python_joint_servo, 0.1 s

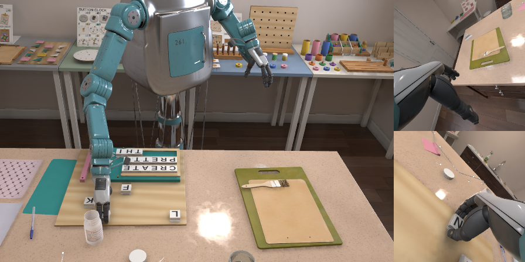R joints 9 38 5 56 24 -40 23, 411 -609 26, 0 0 -100, 78 -63 0, 42, tips 15 18 125, 21 75 126, 4 75 125. L joints 24 31 -31 141 19 -111 46, 368 180 290, 0 0 -100, -100 0 0, 96, tips 15 12 123, 21 -106 124, 4 -106 125. Torso joints 552. Base. Camera 1261 -1027 960, -60 59 -54, 67 74 5
right.servo_j([0.164, 0.671, 0.082, 0.986, 0.426, -0.693, 0.397])
right.gripper.move(0.042)
right.move_thumb(0.015, 0.018, 0.125)
right.move_index(0.021, 0.075, 0.126)
right.move_middle(0.004, 0.075, 0.125)
left.servo_j([0.422, 0.540, -0.534, 2.454, 0.340, -1.934, 0.806])
left.gripper.move(0.096)
left.move_thumb(0.015, 0.012, 0.123)
left.move_index(0.021, -0.106, 0.124)
left.move_middle(0.004, -0.106, 0.125)
torso.move(0.552)
base.move(0.000, 0.000, 0.000)

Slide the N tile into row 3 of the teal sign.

right.servo_j([0.170, 0.667, 0.079, 0.970, 0.425, -0.682, 0.394])
